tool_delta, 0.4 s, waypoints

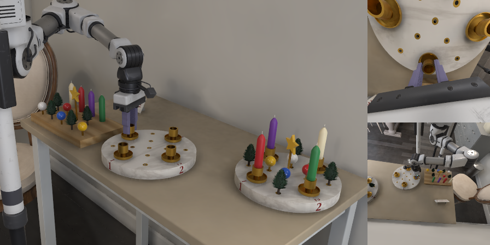R -142 512 1223, 1 100 -1, -42 0 -91, 28. Base. Camera 575, 2 37 93, 100 -5 0

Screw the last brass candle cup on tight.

R499500500500500607472 B500500500
